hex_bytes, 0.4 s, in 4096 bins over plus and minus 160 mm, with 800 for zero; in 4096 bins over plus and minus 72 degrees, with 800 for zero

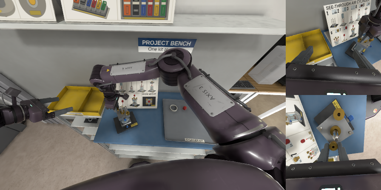R -169 529 334, 1 100 0, -13 0 -99, 23. L -402 394 275, 42 57 70, 86 0 -51, 110. Base. Camera 703, 0 76 65, 100 0 0

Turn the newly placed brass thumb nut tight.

7FC7FD8037FE7FFD57FFE800800800800800800000800800800
